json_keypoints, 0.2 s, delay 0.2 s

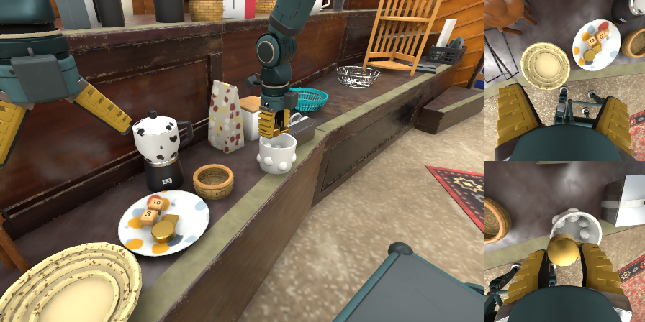R 609 -224 136, 1 -10 -99, 18 -98 10, 45. L 532 221 271, 0 0 -100, 0 -100 0, 87. Camera 198 229 422, 64 -54 -54, -63 -77 2
{"right": {"points": [608.6, -211.8, 255.7, 603.8, -192.3, 133.1, 615.2, -255.5, 139.5]}, "left": {"points": [532.0, 221.3, 391.0, 532.0, 167.7, 271.0, 532.0, 274.7, 271.0]}}

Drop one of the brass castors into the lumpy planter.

{"right": {"points": [610.2, -235.6, 228.9, 607.6, -220.8, 106.7, 615.6, -275.3, 112.5]}, "left": {"points": [532.0, 221.2, 390.9, 532.0, 167.7, 271.0, 531.9, 274.7, 270.9]}}
